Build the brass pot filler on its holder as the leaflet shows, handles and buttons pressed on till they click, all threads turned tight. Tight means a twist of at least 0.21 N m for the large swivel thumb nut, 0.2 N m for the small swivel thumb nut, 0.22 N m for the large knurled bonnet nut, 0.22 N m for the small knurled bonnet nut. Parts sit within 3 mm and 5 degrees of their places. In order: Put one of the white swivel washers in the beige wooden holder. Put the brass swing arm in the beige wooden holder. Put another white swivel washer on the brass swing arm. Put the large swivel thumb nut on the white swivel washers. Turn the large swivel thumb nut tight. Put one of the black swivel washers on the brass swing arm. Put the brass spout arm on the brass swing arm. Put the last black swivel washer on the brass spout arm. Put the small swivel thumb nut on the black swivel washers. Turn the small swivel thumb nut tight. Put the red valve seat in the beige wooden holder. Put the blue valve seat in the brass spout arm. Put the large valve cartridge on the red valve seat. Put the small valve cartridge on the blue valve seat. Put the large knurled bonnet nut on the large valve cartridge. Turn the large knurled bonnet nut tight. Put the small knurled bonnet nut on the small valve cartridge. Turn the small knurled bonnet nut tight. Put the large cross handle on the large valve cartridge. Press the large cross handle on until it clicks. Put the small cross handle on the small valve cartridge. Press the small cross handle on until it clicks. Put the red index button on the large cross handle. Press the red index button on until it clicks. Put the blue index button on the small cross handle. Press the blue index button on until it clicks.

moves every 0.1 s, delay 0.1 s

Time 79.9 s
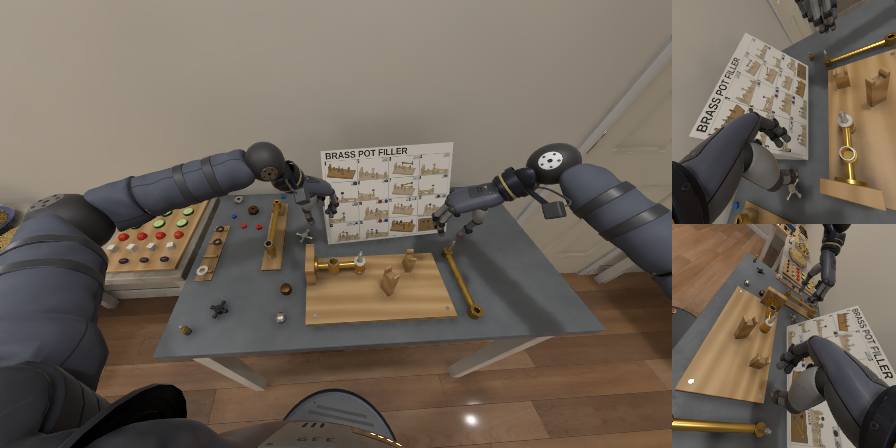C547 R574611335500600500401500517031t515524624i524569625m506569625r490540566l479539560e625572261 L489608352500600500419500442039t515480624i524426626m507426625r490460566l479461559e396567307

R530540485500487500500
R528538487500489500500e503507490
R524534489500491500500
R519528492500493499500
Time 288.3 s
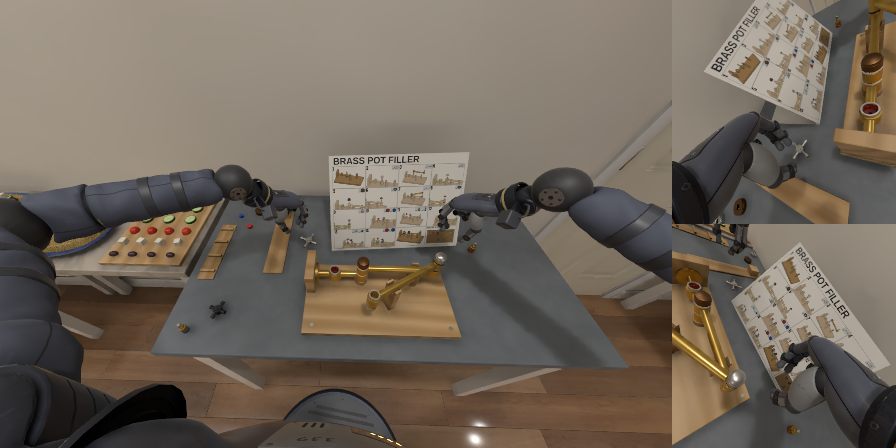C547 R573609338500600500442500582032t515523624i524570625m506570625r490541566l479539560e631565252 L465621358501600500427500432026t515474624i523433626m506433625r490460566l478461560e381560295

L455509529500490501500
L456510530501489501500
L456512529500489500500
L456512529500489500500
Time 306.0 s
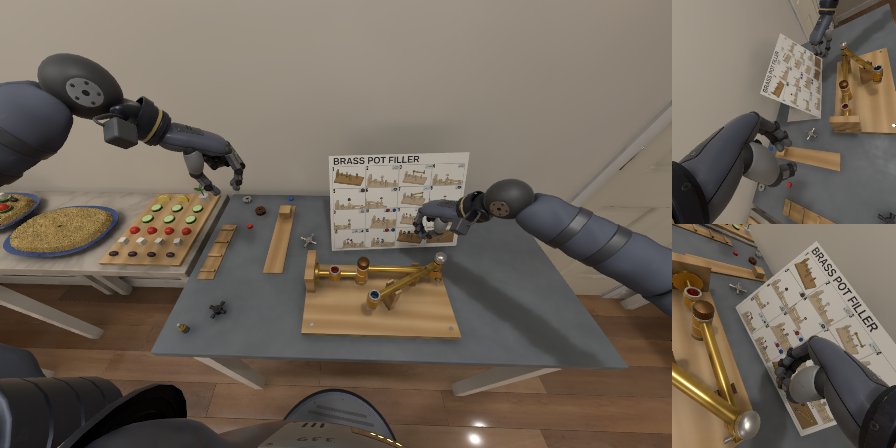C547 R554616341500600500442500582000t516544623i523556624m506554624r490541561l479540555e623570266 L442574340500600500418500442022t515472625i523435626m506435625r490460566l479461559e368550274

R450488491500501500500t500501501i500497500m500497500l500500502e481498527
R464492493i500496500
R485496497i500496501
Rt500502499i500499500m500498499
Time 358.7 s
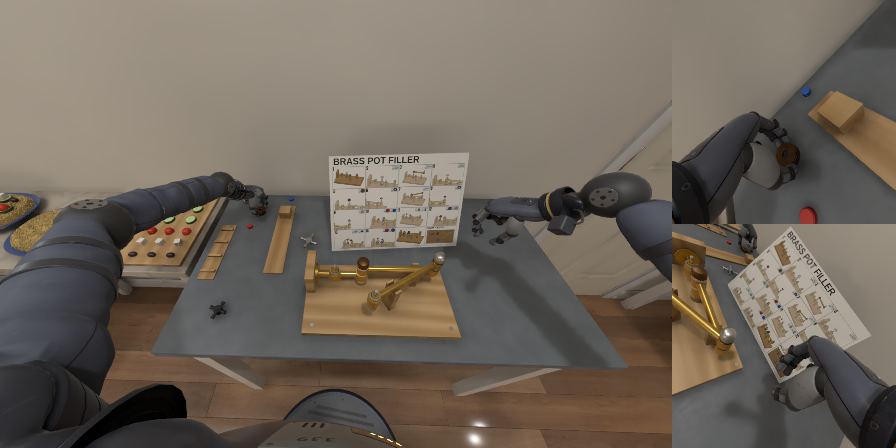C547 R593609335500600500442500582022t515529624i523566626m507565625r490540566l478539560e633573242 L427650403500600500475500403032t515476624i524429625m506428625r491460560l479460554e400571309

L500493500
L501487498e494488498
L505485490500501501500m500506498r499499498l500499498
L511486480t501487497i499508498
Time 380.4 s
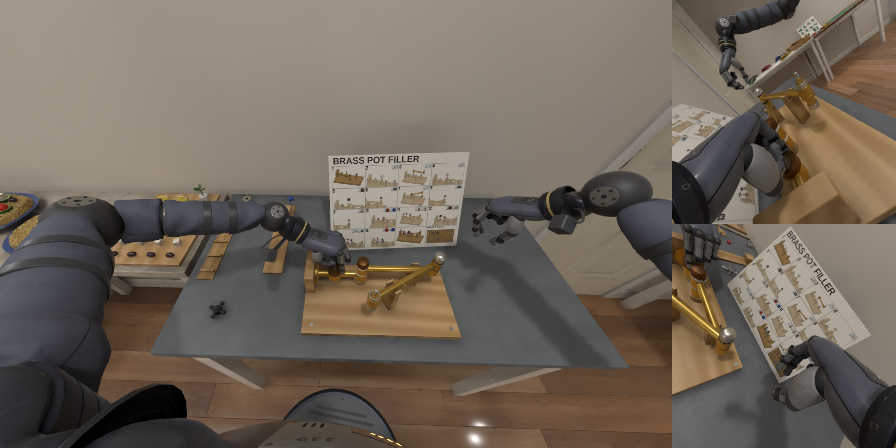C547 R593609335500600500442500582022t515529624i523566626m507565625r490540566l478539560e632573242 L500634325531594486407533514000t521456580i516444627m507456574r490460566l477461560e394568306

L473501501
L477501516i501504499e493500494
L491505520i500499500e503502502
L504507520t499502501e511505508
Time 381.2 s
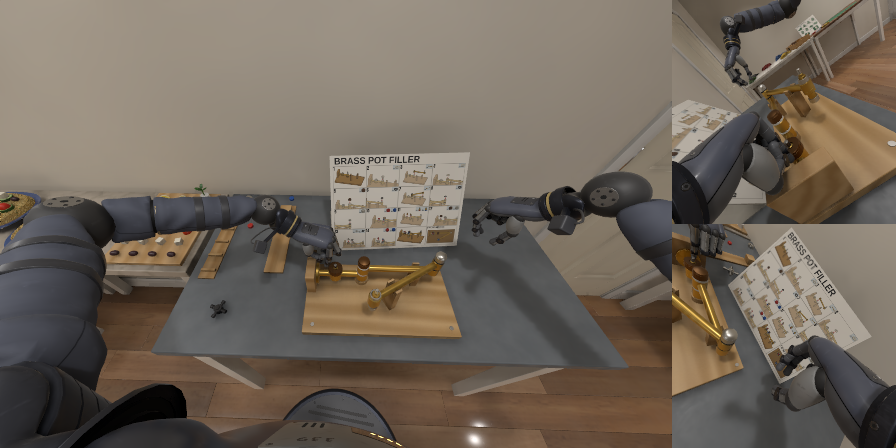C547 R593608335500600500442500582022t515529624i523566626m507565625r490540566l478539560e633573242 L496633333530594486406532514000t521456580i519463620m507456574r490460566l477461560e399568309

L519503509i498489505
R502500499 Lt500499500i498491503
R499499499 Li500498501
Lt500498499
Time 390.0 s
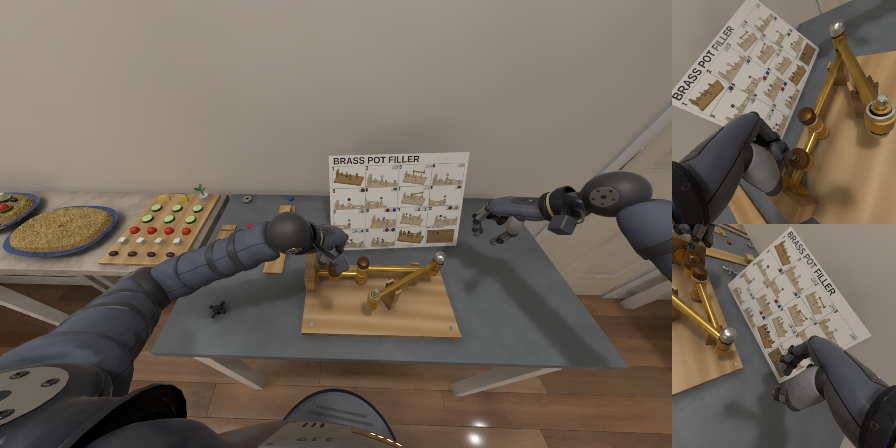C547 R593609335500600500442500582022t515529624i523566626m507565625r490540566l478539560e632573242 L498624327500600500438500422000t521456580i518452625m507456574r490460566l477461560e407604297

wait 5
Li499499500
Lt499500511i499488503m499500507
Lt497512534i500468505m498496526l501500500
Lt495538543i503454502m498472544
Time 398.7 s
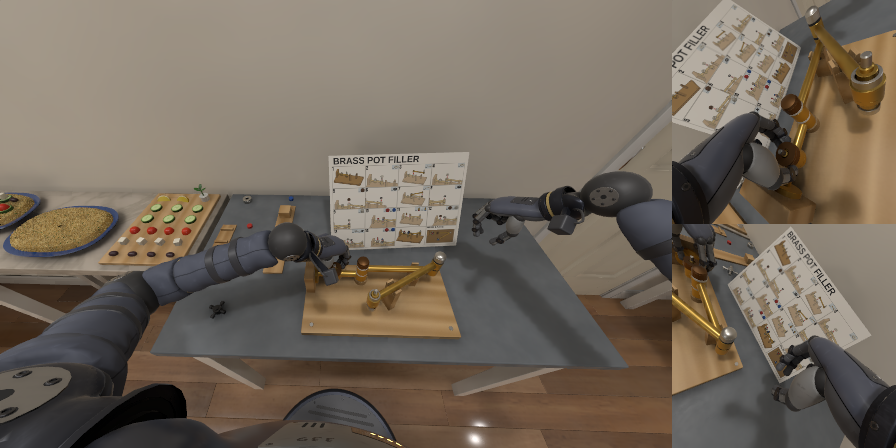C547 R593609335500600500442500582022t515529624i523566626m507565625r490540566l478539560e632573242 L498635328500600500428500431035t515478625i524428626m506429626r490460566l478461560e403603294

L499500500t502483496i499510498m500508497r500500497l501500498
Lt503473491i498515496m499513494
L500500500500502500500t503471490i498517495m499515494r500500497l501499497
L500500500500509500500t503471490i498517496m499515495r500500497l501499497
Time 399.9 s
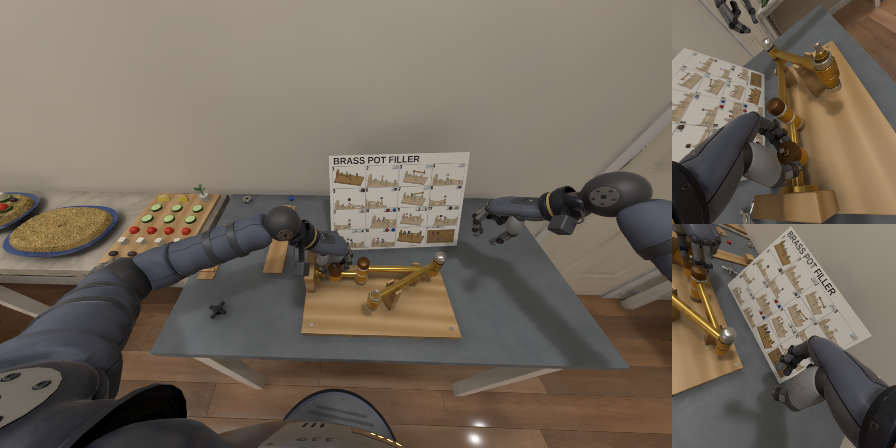C548 R593609335500600500442500582022t515529624i523566626m507565625r490540566l478539560e633573242 L498635328500600501402500480030t523475624i524428626m505433625r490459557l478459552e400595297

Lt487477492i499516496l500499499
Lt486477492m502507497r500499499
Lt485478492i499515496r500499499
hold
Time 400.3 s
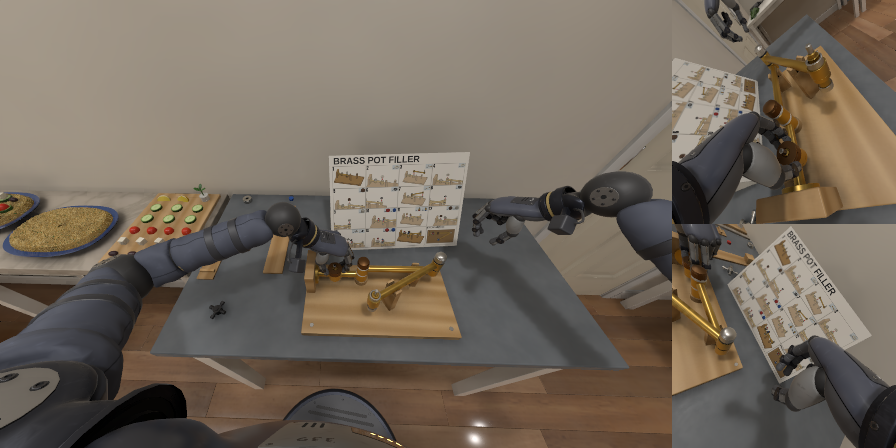C547 R593609335500600500442500582022t515529624i523566626m507565625r490540566l478539560e633573242 L498635328500600500401500483030t521475624i524430626m505431625r490458556l478458551e400595298

Lt486477493m501511497r500499499
Lt494482495i499509498m500509497
Lt497494498i500503499m500503499
L499500502t501500500i500499500m500499500r500501500
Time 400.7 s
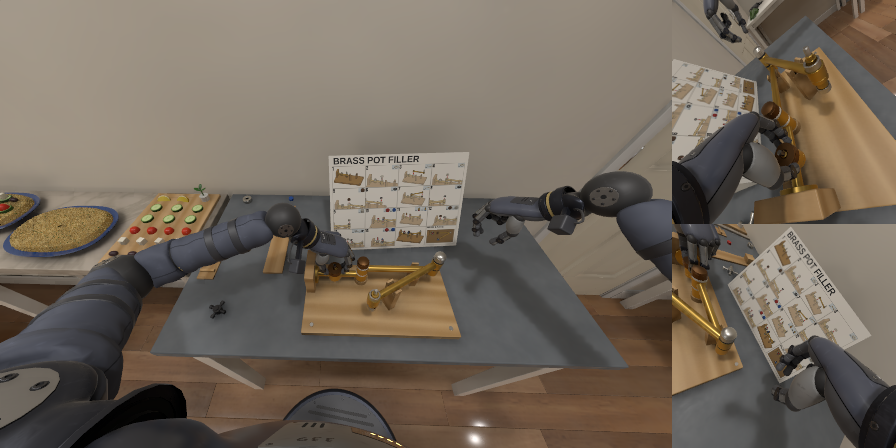C547 R593609335500600500442500582022t515529624i523566626m507565625r490540566l478539560e632573242 L498635328500600500401500484031t520476624i524430625m505430625r490457556l478458551e400595298

Lt500502500i500498500m500498500
Lt499503500i500497500m500497500
Lt498504500i500496500m500496500
Lt497505500i499495500m500495500r500502503l500502504
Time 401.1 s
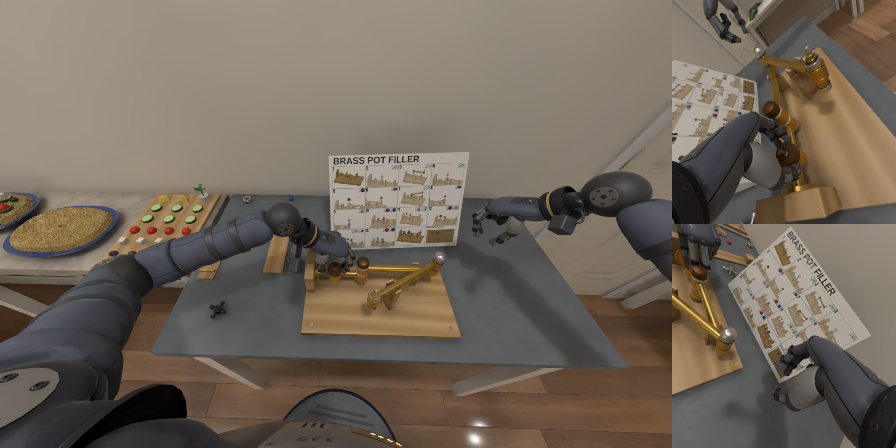C547 R593609335500600500442500582022t515529624i523566626m507565625r490540566l478539560e633573242 L498635328500600500401500484038t520479624i525427625m506427625r490458556l478458551e400595298

Lt496503500i499497500m501497500r500501506l500501503
Lr500501505l501502506
Ll500500503
Lt499500500r500499504l500500503
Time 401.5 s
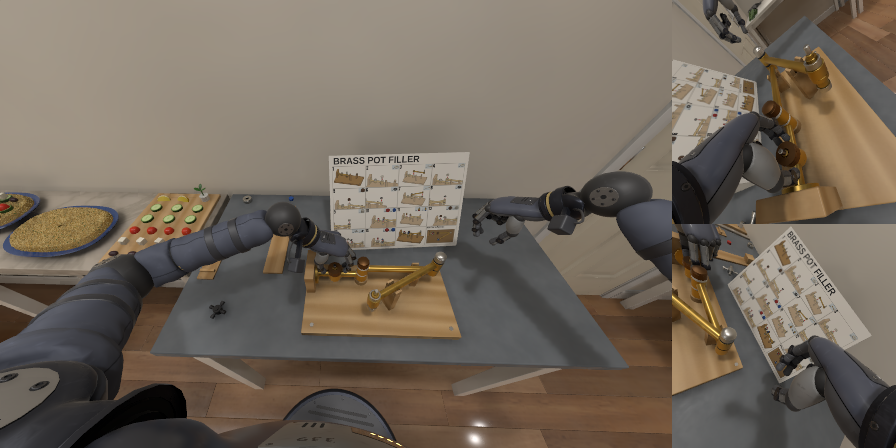C547 R593609335500600500442500582022t515529624i523566626m507565625r490540566l478539560e633573242 L498635328500600500401500484044t516482624i524424625m506424625r490460561l478460556e400595298

Lt499500500l500500502
hold
R500498500 L500498500t499501500r500500502
R500490500 L500490499l501500501
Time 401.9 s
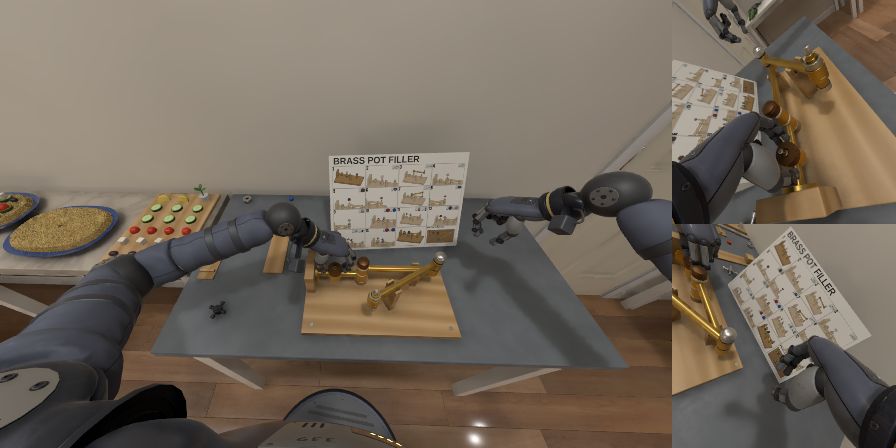C547 R593608335500600500442500582022t515528624i523566626m507565625r490540566l478539560e633573242 L498634328500600500401500484044t515482624i524424625m506424625r490459565l478460558e400595298

R500481500 L499481500500499500500r500501501
R500474499 L496472501500496500500l500501501
R500471499 L492467502500492500500l500501501
R500475500 L489468504500487500500
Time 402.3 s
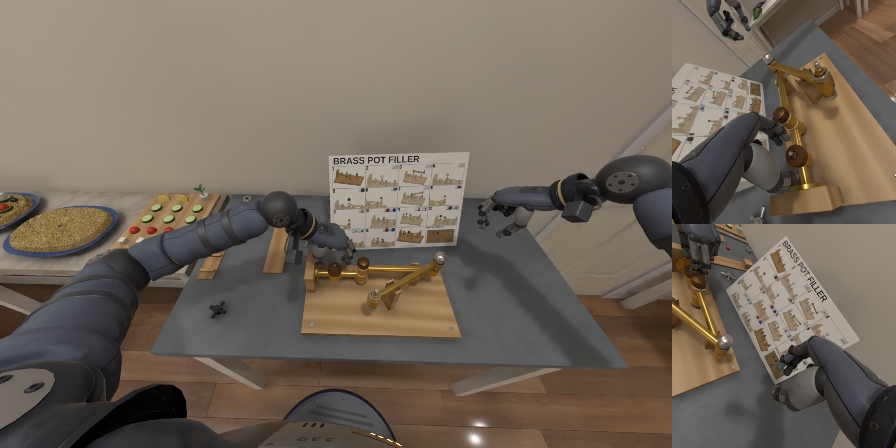C547 R593598335500600500442500582022t515529624i523566626m507565625r490540566l478539560e633571244 L496623329500600500402500478044t515483624i524424625m506424625r490460566l479461560e399591300

R499483500 L486474505500484500500
R499492500 L485480507500482500500
L485485509500482500500
L485490511500482500500
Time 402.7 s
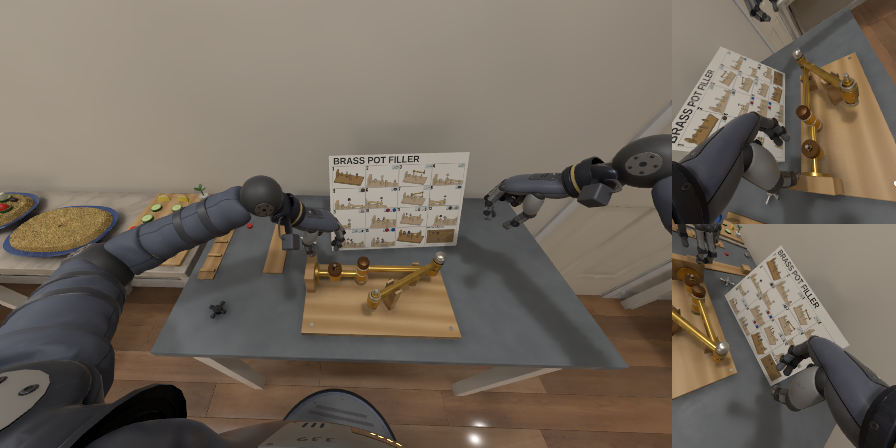C547 R593594335500600500442500582022t515529624i523566626m507565625r490540566l478539560e633570245 L490614332500600500411500454044t515483624i524424625m506424625r490460566l479461560e395587299

L485493512500482500500
L485497513500483500500
L484500514500483501500
L483504516500482501500
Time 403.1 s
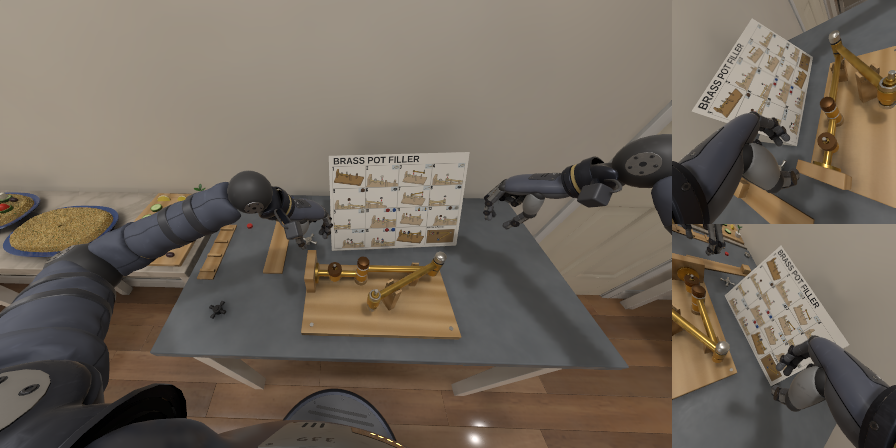C547 R593594335500600500442500582022t515529624i523566626m507565625r490540566l478539560e633570245 L483612338500600500427500432044t515483624i524424625m506424625r490460566l479461560e392586297

L483507517500482500500
L482510518500482500500
L481512520500483500500
L480515521500483500500
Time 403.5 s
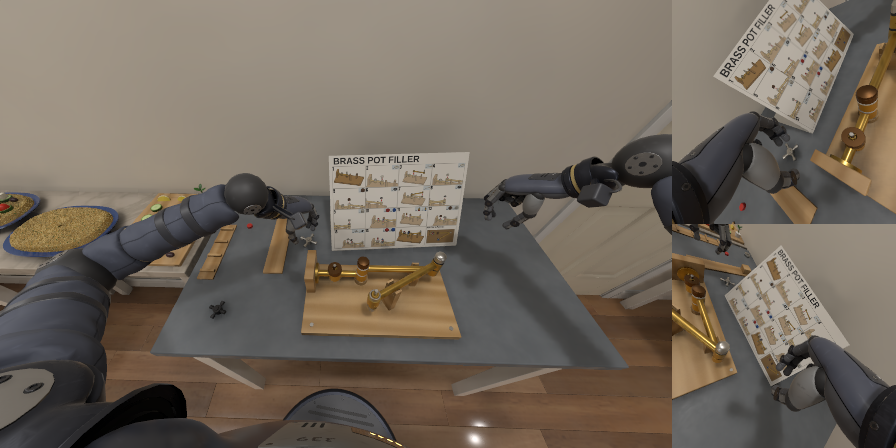C547 R593594335500600500442500582022t515529624i523566626m507565625r490540566l478539560e633570245 L476616346500600500448500415044t515483624i524424625m506424625r490460566l479461560e390587295

L479517521501483500500
L480517519501485501500
L483516516500487501500
L487514512500491500500
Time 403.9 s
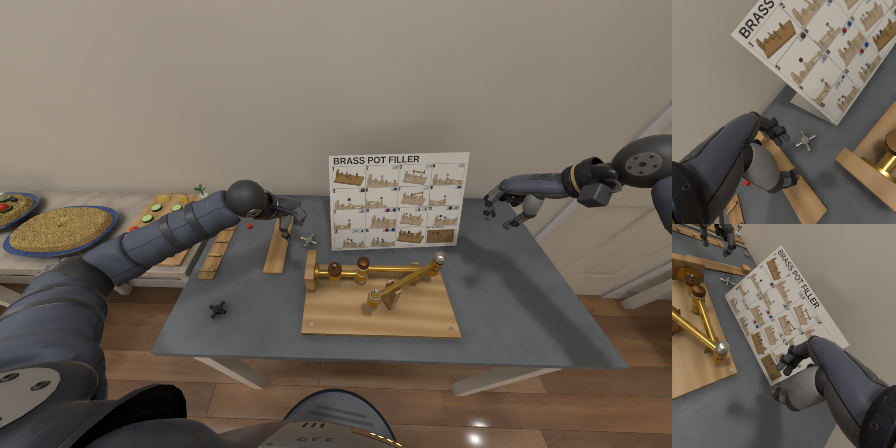C547 R593594335500600500442500582022t515529624i523566626m507565625r490540566l478539560e633570245 L467623354500600500469500405044t515483624i524424625m506424625r490460566l479461560e389589293

L491510508500494500500
L495505504
L499501501
hold
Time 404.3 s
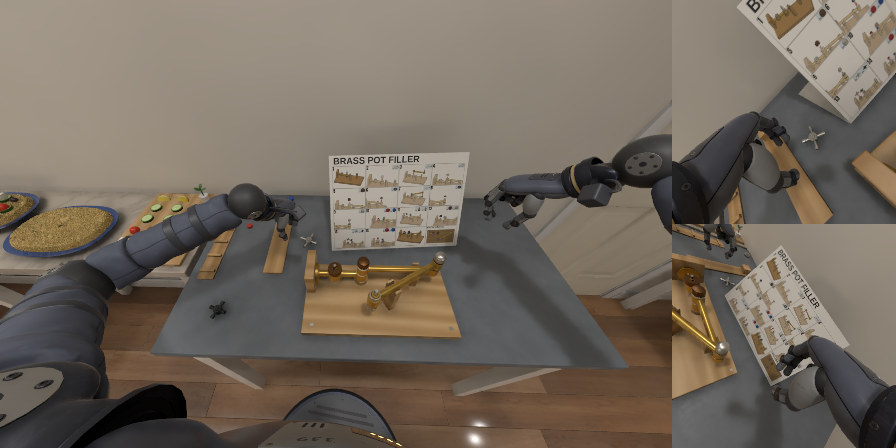C547 R593594335500600500442500582022t515529624i523566626m507565625r490540566l478539560e633570245 L465626357500600500474500403044t515483624i524424625m506424625r490460566l479461560e389590292

hold
B501500501
L500500500 B510500508
B524500520
B539501534
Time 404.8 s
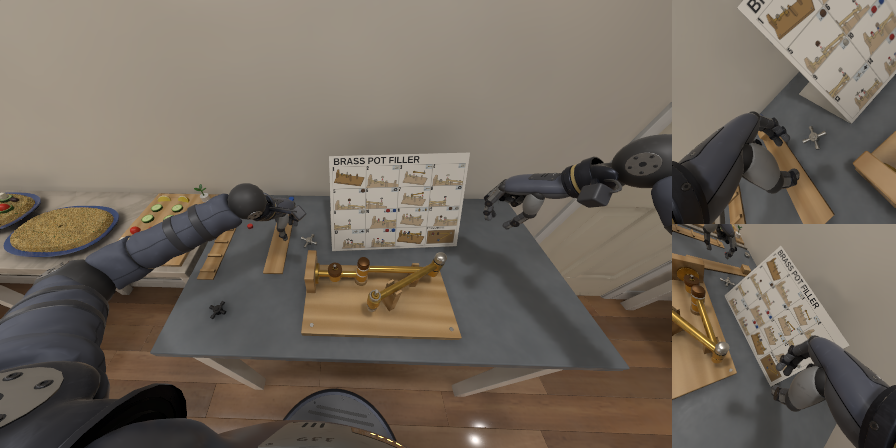C547 R593593335500600501443500582022t515528624i523566626m507565625r490540566l478539560e633570250 L465626357500600501474500403044t515483624i524424625m506424625r490460566l479461560e389590295

R499503508499499500500 L499504506 B546502542
B545502540
L498501500500499500500 B536501530
L499497495 B521501517
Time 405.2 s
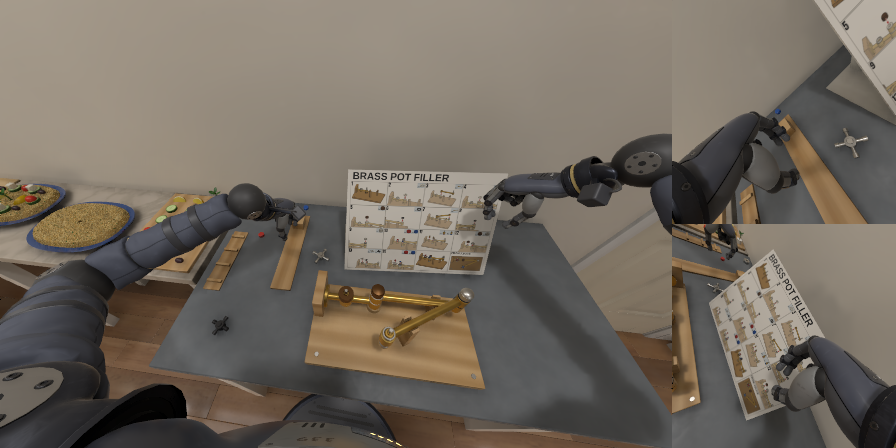C548 R593594334500600499442501581022t515529624i523566626m507565625r490540566l478539560e632570246 L464627356500600499474499403045t515483624i524424625m506424625r490460566l479461560e389590290

R502496491 L502495493501500500500
hold
hold
hold
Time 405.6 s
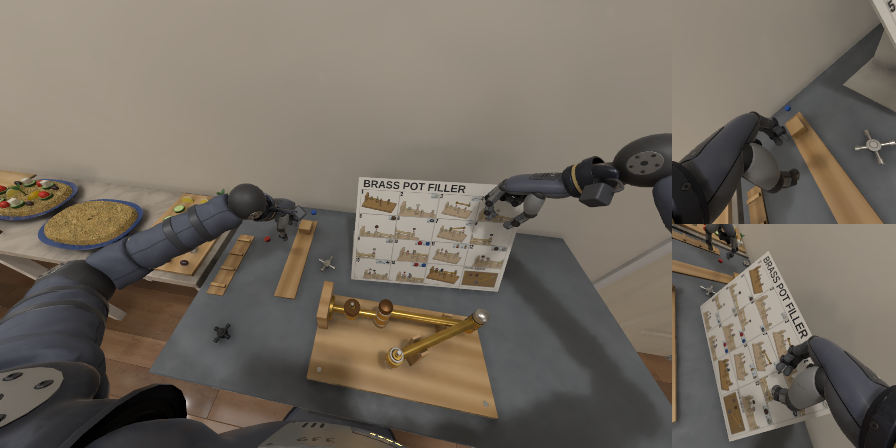C547 R593593335500600500442500581022t515529624i523566626m507565625r490540566l478539560e632570246 L465626357500600500475500403045t515483624i524424625m506424625r490460566l479461560e389590293

hold
hold
hold
hold
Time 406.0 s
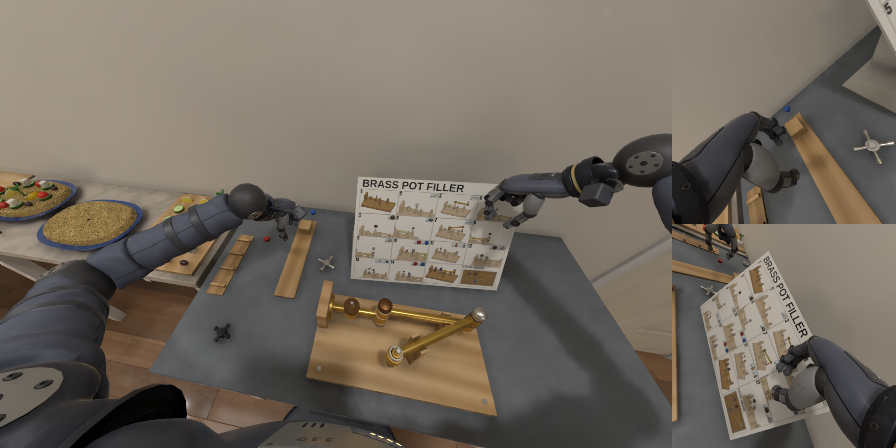C548 R593594334500600500442500581022t515529624i523566626m507565625r490540566l478539560e632570244 L465626356500600500475500403045t515483624i524424625m506424625r490460566l479461560e389590291

hold
hold
L495501510500496500500 B500500500
L490500518500492500500
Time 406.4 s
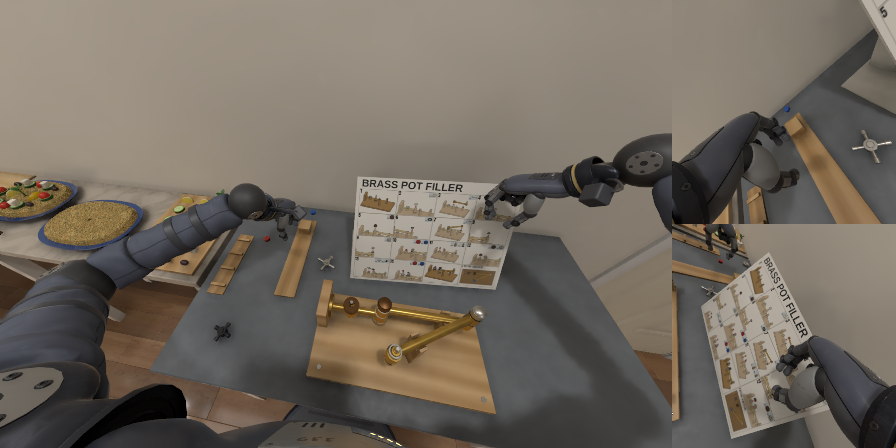C547 R593594335500600500442500581022t515529624i523566626m507565625r490540566l478539560e632570245 L465626357500600500475500403045t515483624i524424625m506424625r490460566l479461560e390590292

L485500526500487500500
L481502532500484500500
L479505535500482500500
L479507536500482500500
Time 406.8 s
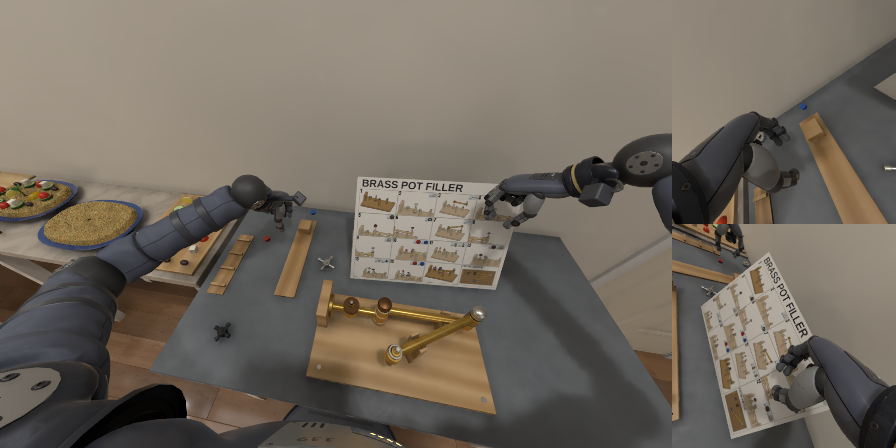C547 R593594335500600500442500581022t515529624i523566626m507565625r490540566l478539560e632570245 L457627369500600500496500400045t515483624i524424625m506424625r490460566l479461560e394591296

L479507535500482500500
L478508534501481500500
L478509533501481501500
L478509533501482501500
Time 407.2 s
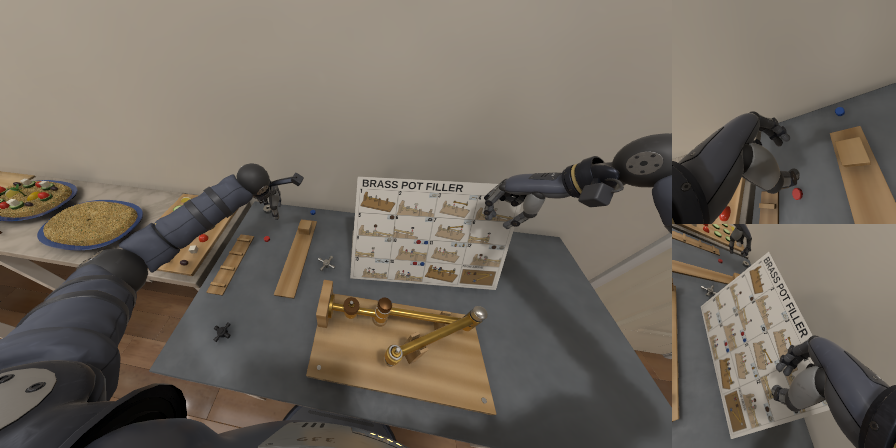C547 R593594335500600500442500581022t515529624i523566626m507565625r490540566l478539560e632570245 L448631385500600499524499403045t515483624i524424625m506424625r490460566l479461560e402592301

L478510532501482500500
L479510531501482500500
L481509527500484500500
L484507523500486500500
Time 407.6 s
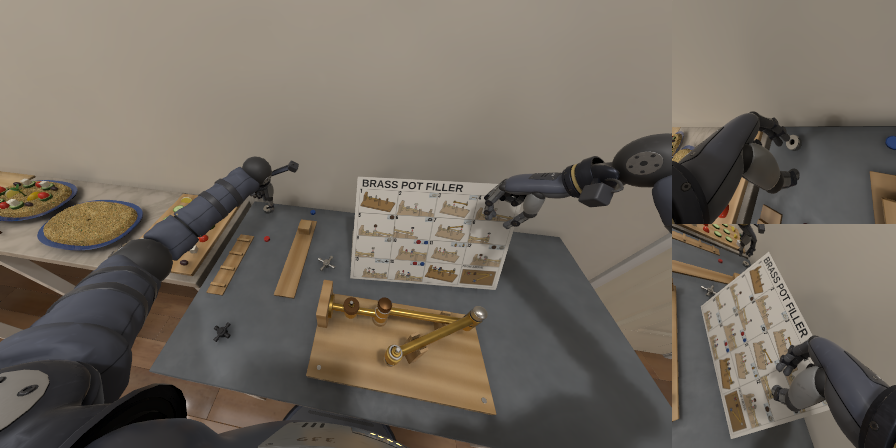C547 R593594335500600500442500581022t515529624i523566626m507565625r490540566l478539560e633570245 L439635399501600499549499413045t515483624i524424625m506424625r490460566l479461560e411591307

L488506517501490501500
L493506510501494501500
L496504505501497501500
L499502501
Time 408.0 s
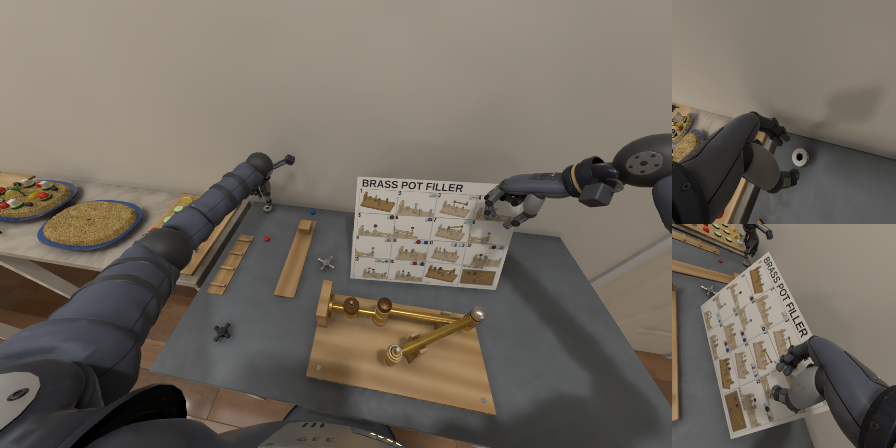C547 R593594335500600500442500581022t515529624i523566626m507565625r490540566l478539560e632570245 L434638405500600500560500420045t515483624i524424625m506424625r490460566l479461560e417590310

hold
L500500499500500500500
hold
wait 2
L499509500
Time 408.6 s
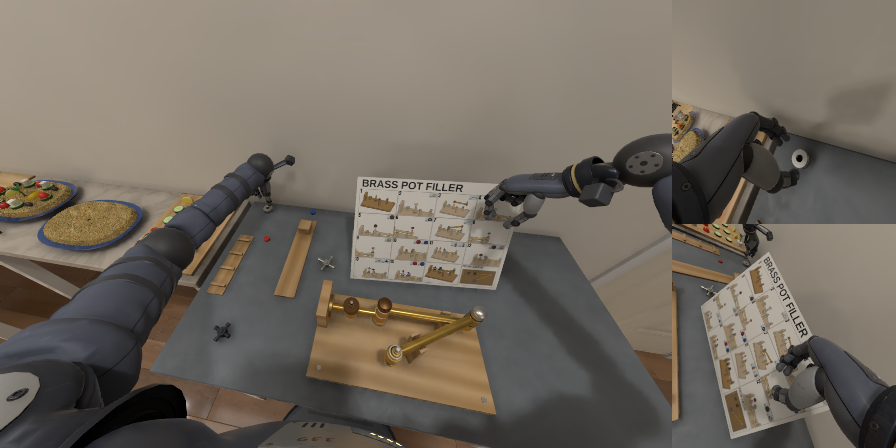C547 R593594335500600500442500581022t515529624i523566626m507565625r490540566l478539560e632570245 L434638405500600500561500420045t515483624i524424625m506424625r490460566l479461560e417590310

L499519501e503503500
L500524501e505504500
L500523500
L500519499
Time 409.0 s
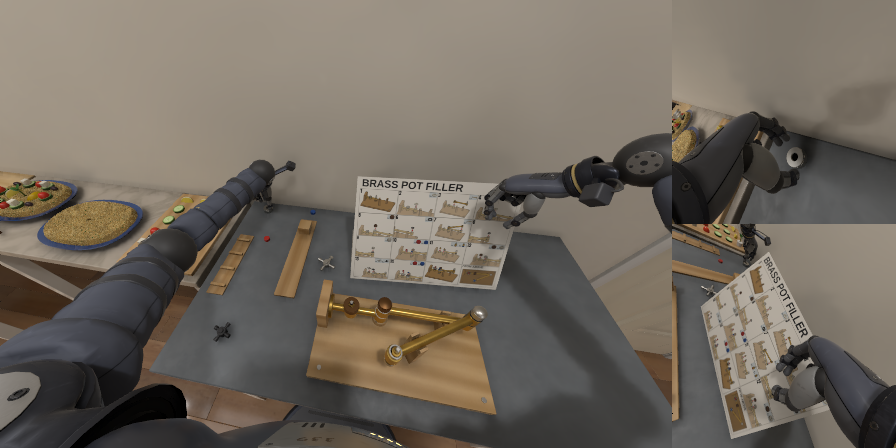C547 R593593335500600500442500581022t515529624i523566626m507565625r490540566l478539560e632570245 L434646405500600500561500421045t515483624i524424625m506424625r490460566l479461560e419592310

L500512500
L500505500
hold
hold
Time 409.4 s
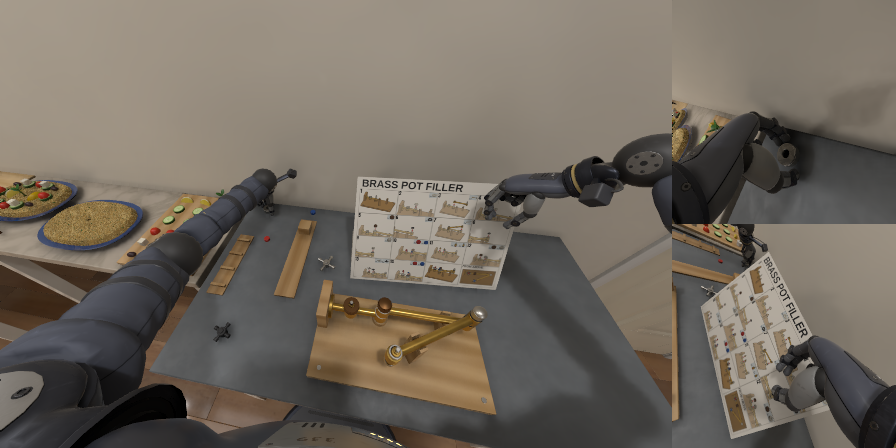C547 R593594335500600500442500581022t515529624i523566626m507565625r490540566l478539560e632570245 L434651405500600500561500420044t515483624i524424625m506424625r490460566l479461560e420593310

Lt500496500i500504500m500504500
Lt500495500i500505500m500505500
Lt500495500i500505500m500505500
Lt500496500i500505500m500505500
Lt500496500i500505500m500505500
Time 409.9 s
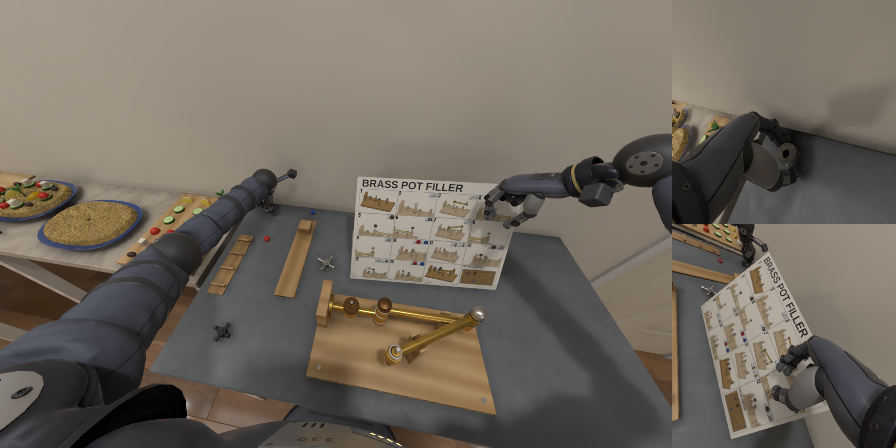C547 R593594335500600500442500581022t515529624i523566626m507565625r490540566l478539560e632570245 L434650405500600500561500420035t515479624i524428625m506429625r490460566l479461560e420593310

Lt500496500i500505500m500505500
Lt500496500i500505500m500505500
Li500502499m500502499
Lt501489498i499505499m500504498r500500498l500499498
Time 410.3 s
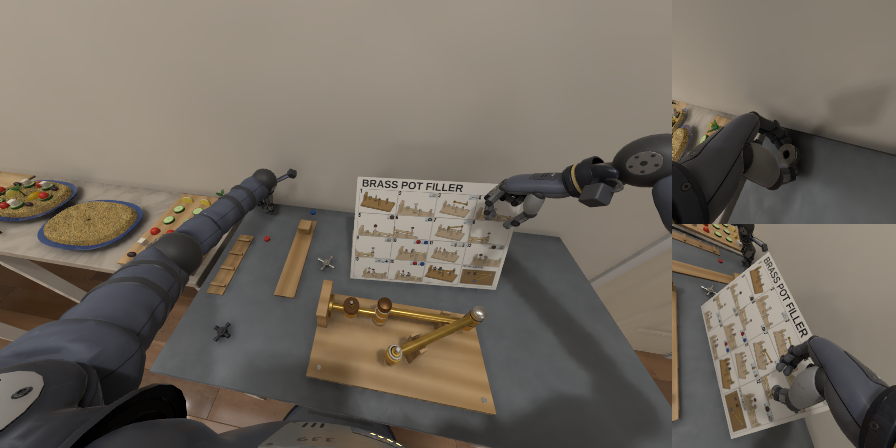C547 R593594335500600500442500581022t515529624i523566626m507565625r490540566l478539560e632570245 L434650405500600500561500420030t515478625i524432626m507433626r490460566l479461560e420593310

Lt501482495i499507498m499507497r500500497l501500497
Lt502480495i499508498m499508497l501500497
Lt502480495i499510498m500510497r500500497l501499497
Lt502481495i499510497m500510497r500500497l501500497
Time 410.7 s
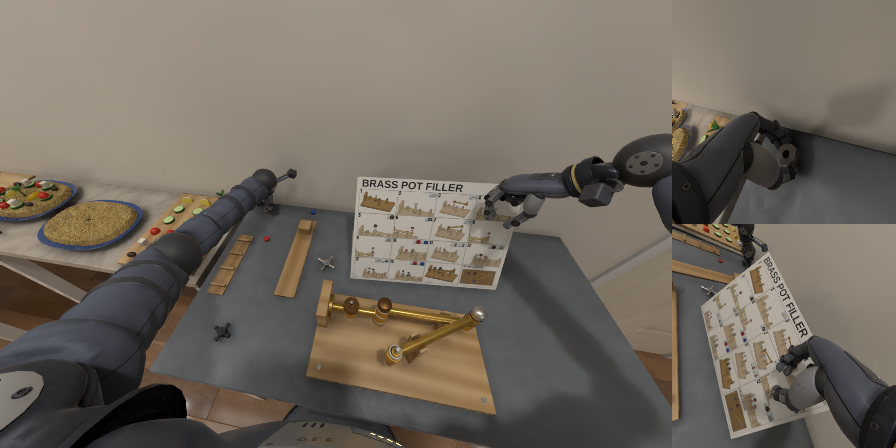C547 R593594335500600500442500581022t515529624i523566626m507565625r490540566l478539560e632570245 L434650405500600500561500420028t515475624i524432625m506433625r490460563l479461557e420593310

Ll500500498
Lr500500497l500500498
L500499500
L500494500r500499497l500499498
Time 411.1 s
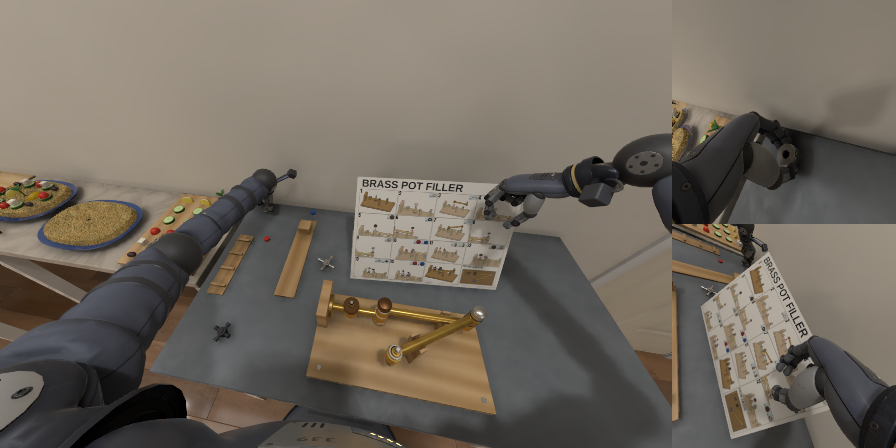C547 R593594335500600500442500581022t515529624i523566626m507565625r490540566l478539560e632570245 L434650405500600500561500420027t515475624i524433625m506433625r491460560l479460554e420593310

L501488499
L506484495500502500500
L512483489500505500500r499499498l500499499
L521482481500509500500
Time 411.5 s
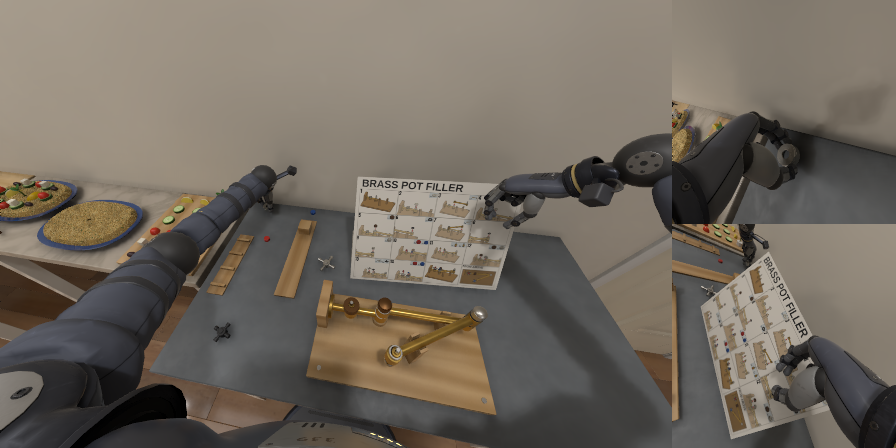C547 R593594335500600500442500581022t515529624i523566626m507565625r490540566l478539560e632570245 L436645404500600500559500419027t515475624i524433625m506433625r491459558l479460552e417593309

L528482474500512500500
L533483470500515499500
L535484468499516499500r500498499l500499499e484501491
L536486468499517500500e487499493
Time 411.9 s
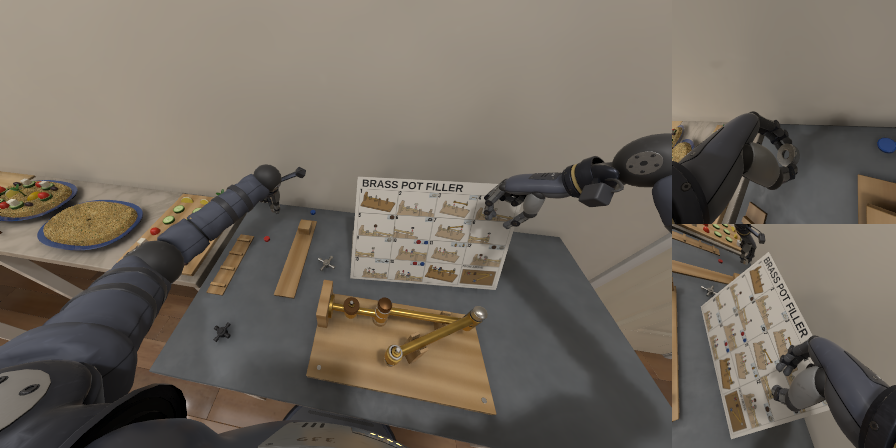C547 R593594335500600500442500581022t515529624i523566626m507565625r490540566l478539560e632570245 L448638392500600500542500409027t515476624i524433625m506433625r490458556l478459552e409595304

L536488468499517500500
L536489467499517500500
L536490467500517500500
L536491467500518499500
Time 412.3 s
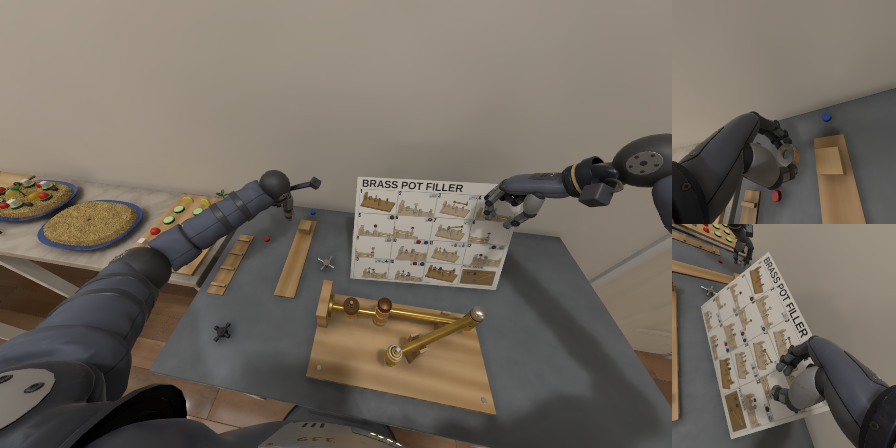C547 R593594335500600500442500581022t515529624i523566626m507565625r490540566l478539560e632570245 L464633378500600500518500402027t515476624i524433625m506433625r490457555l478458551e406596302

L535491467499518499500
L534492467499517500500e501500501
L534492468500516500500e503500502
L530492471500514500500e504501502
